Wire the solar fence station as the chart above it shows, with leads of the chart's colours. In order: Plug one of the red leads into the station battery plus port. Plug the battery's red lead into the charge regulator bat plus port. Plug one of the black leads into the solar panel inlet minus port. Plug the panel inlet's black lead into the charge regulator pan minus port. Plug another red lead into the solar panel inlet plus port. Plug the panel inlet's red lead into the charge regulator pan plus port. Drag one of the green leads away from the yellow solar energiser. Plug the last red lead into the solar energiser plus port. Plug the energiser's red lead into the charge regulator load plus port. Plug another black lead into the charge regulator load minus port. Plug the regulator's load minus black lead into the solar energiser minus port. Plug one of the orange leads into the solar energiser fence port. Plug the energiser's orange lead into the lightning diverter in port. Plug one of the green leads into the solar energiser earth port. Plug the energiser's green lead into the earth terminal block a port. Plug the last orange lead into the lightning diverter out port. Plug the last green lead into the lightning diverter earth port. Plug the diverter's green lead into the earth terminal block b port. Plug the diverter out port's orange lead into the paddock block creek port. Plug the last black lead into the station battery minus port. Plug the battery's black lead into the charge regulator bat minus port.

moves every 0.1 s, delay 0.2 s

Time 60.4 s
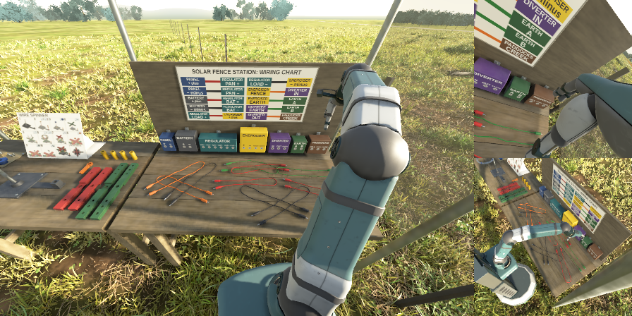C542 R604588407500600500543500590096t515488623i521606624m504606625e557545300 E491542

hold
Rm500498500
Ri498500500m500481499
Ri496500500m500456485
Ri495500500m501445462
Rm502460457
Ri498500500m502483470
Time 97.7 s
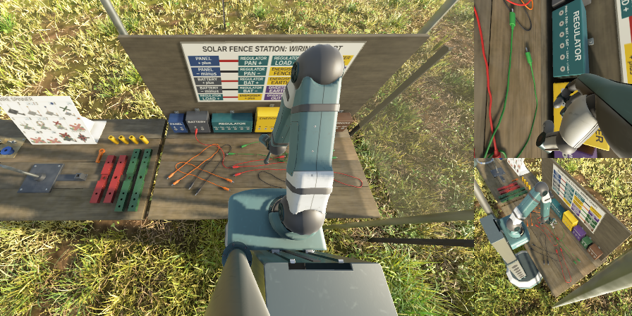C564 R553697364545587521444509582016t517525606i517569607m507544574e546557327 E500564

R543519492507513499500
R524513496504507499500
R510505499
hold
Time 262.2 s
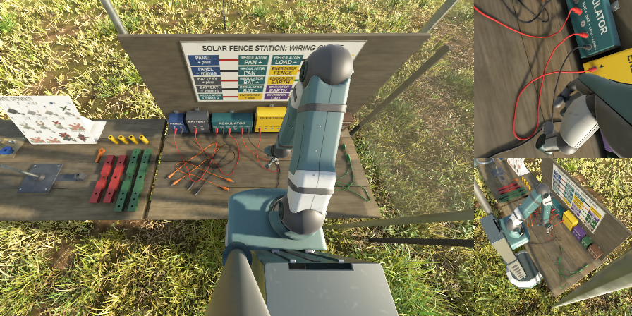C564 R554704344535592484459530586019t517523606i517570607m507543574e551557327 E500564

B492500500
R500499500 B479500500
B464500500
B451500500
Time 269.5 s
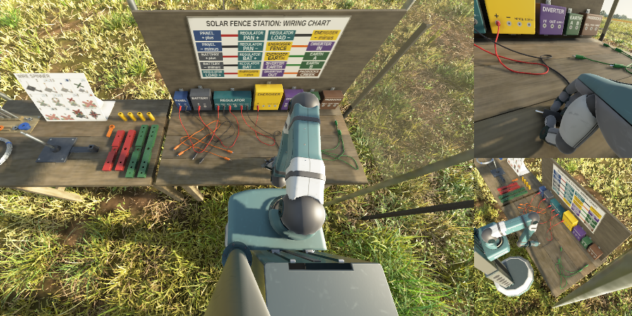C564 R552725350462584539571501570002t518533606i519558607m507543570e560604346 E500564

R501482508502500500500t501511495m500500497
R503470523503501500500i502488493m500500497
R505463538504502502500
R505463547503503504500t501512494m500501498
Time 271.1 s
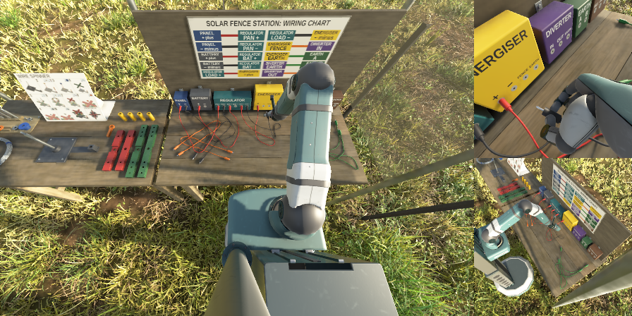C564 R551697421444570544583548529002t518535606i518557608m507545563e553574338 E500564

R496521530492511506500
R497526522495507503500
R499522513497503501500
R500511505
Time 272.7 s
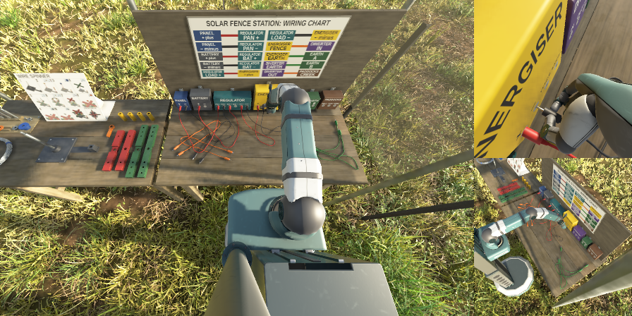C564 R549709442444570543578562502002t518535606i518557608m507545563e551600347 E500564

R501499502
hold
R501499502
Rt502522485i505478483
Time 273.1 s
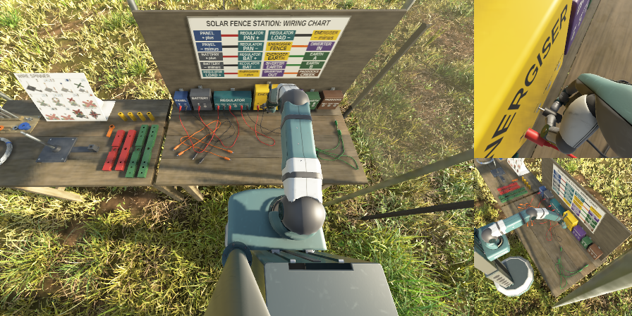C564 R549709443444570543578562502002t518535606i518557608m507545563e551601347 E500564

hold
hold
hold
hold
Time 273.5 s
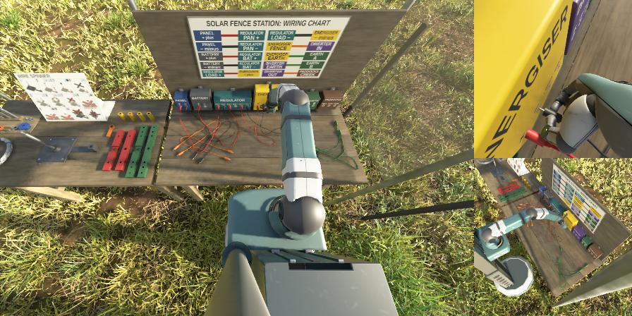C564 R549709443444570543578562502002t517535606i518557608m507545563e551601347 E500564

R501498504
R501497506
R501497509
R500498510
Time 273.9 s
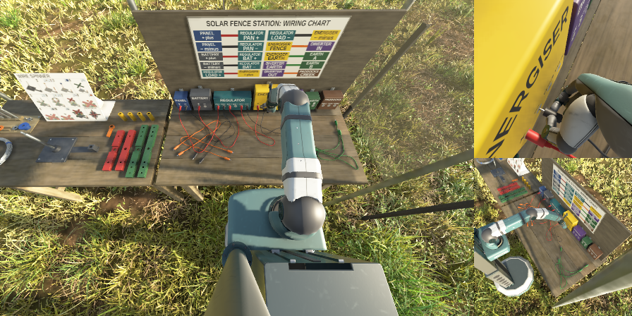C564 R550709444444570543578562502002t516535606i518557609m507545563e551601347 E500564

R500498512
R500498513
R500498511
hold
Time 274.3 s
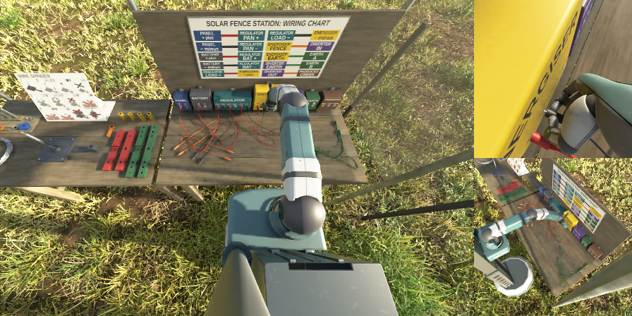C564 R550708446444570543578562501001t513536606i518558609m507545563e551604348 E500564

hold
hold
R500499506501500500500
hold
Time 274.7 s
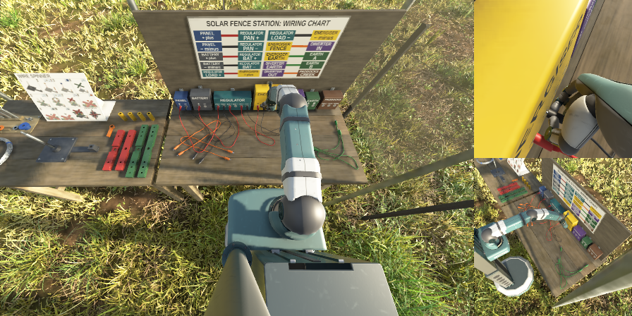C564 R550708447444570543578562501001t513536605i518558609m507545563e551605348 E500564

hold
hold
hold
R499500501t506517491i504482488
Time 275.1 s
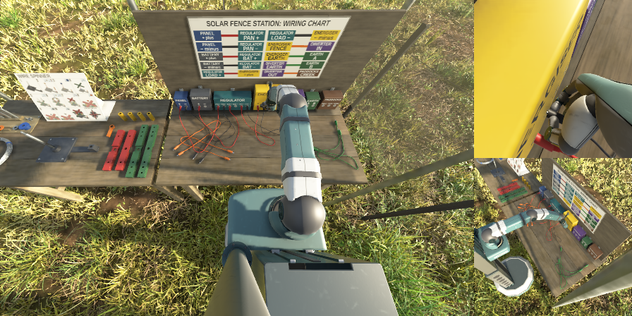C564 R550708447444570544578562501001t513536605i518558609m507545563e551605348 E500564

R498501497t502506497i501493496
R498501492498498499500t500499500i500501500
R499501488494496499500t499496501i500503500
R499501485492496499500t498495501i499505500
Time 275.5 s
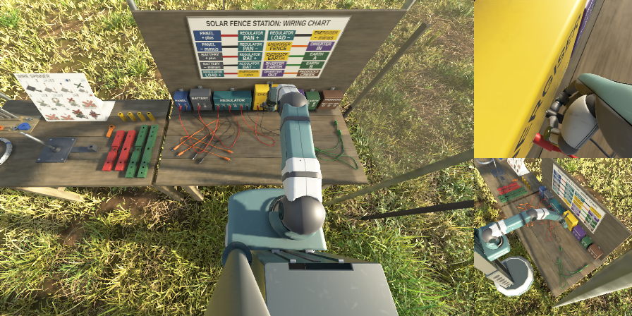C564 R549708446444570544578562502002t514535606i518558609m507545563e551604347 E500564

R499500485493496499500t500493502i499507499m500499505
R500499487493496499500t503497500i499505499m500498507
R501499488493496499500t504500499i500502499m500498508
R500499493i500499500m500500506
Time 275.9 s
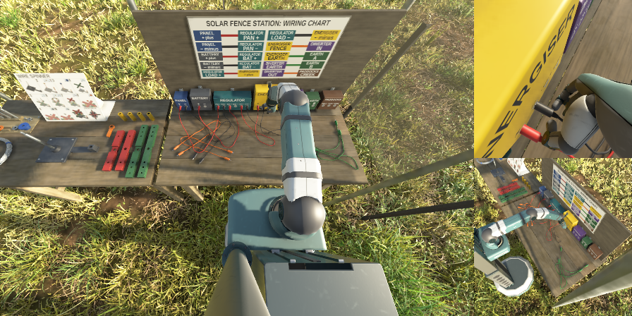C564 R549709440442575533579561500011t513529607i517564608m507544566e551602347 E500564

R500500497i500499500m500500504
Rt501501500
hold
Rt501504500i501495499m500500501
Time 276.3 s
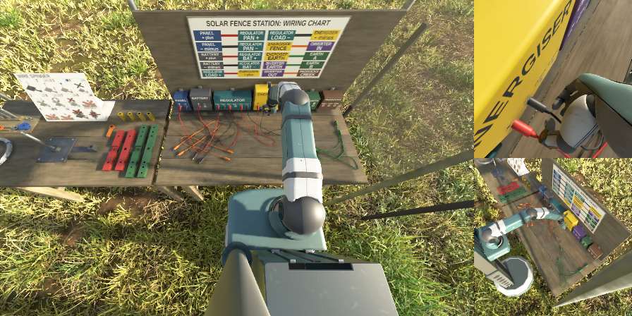C564 R549708437442576528579561499010t517529606i517565608m507543573e551601347 E500564

Ri501495500
R499501500i501495500
Rt500502500i500495500
Rt500502500i500495500
R500500502t500502500i500495500
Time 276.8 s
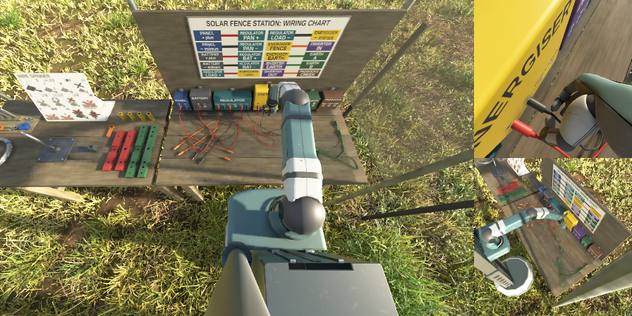C564 R549709437442576528579561499004t518533606i518560608m507543574e551601347 E500564

R500500503t500503500i501495500
R500500505500499500500t500503500i500499500
R500499507t500503500
R499499508t502507496i502491495m500500499
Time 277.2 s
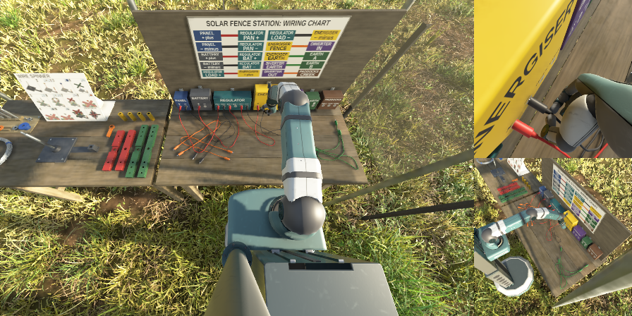C564 R549709438442576528579561499000t518536606i519554608m507543574e551602347 E500564

R499500509t503516490i504482488m500500497
R499499510t504522484i505476481
R500498510m500500497
R499498510m500500497
